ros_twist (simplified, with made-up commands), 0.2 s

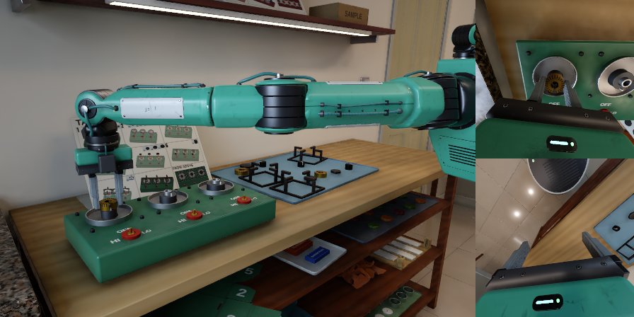R 341 -197 295, 0 0 -100, 28 96 -1, 110. L 249 975 102, 0 0 -100, 16 -99 0, 37. Base. Camera -522 961 381, 91 -35 -24, -36 -93 0

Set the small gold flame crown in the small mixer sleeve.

right_twist: {linear: {x: 0.000, y: 0.000, z: 0.000}, angular: {x: 0.00, y: 0.00, z: 0.00}}
right_gripper: {position: 0.110}
left_twist: {linear: {x: 0.002, y: -0.005, z: -0.011}, angular: {x: 0.00, y: 0.00, z: 0.00}}
left_gripper: {position: 0.052}
cmd_vel: {linear: {x: 0.000, y: 0.000}, angular: {z: 0.00}}
